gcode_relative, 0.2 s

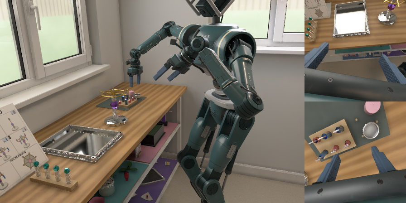R 336 -522 138, 5 -5 -100, -80 -59 -1, 68. L 388 194 356, 59 -43 -68, -76 -60 -27, 110. Base. Camera 792 1293 660, -29 -90 -33, -95 31 -3

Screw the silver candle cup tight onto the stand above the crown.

T1 G91 G1 X-13.2 Y-28.1 Z-32.3 A2.3 B1.8 C-7.1 S67.7
